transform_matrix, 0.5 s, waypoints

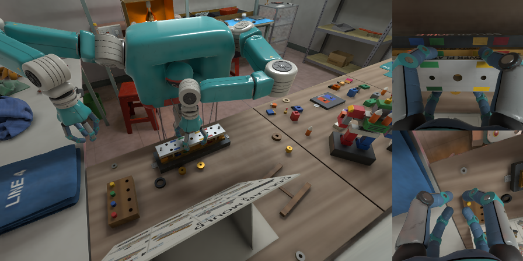R 308 -376 184, 0 0 -100, 78 63 0, 24, tips 0 -18 123, 19 0 123, 0 19 123, -19 0 123. L 320 -42 66, -1 -2 -100, -81 59 0, 78, tips 0 47 123, 46 0 122, 0 -44 122, -44 0 123. Base. Camera 803 -151 576, -71 19 -68, 29 96 -3
right matrix: -0.626 0.780 -0.004 0.308 0.780 0.626 0.003 -0.376 0.005 -0.001 -1.000 0.184; gripper: 0.024; thumb: 0.000 -0.018 0.123; index: 0.019 0.000 0.123; middle: 0.000 0.019 0.123; ring: -0.019 0.000 0.123
left matrix: -0.587 -0.810 -0.005 0.320 -0.809 0.587 -0.015 -0.042 0.016 -0.005 -1.000 0.066; gripper: 0.078; thumb: 0.000 0.047 0.123; index: 0.046 0.000 0.122; middle: 0.000 -0.044 0.122; ring: -0.044 0.000 0.123
base: 0.000 0.000 0.000

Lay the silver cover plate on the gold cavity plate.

right gripper: 0.025; middle: 0.000 0.018 0.123
left matrix: -0.587 -0.809 -0.010 0.320 -0.809 0.587 -0.008 -0.041 0.013 0.003 -1.000 0.059; gripper: 0.096; thumb: 0.000 0.056 0.123; index: 0.055 0.000 0.122; middle: 0.000 -0.055 0.123; ring: -0.056 0.000 0.123
